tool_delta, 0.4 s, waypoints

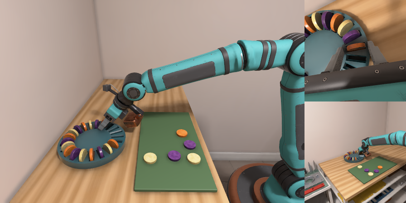R -196 412 613, -60 79 12, 19 0 98, 58. Base. Camera 455, 1 45 89, 100 -1 0

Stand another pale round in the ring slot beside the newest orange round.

R490489445497481505500
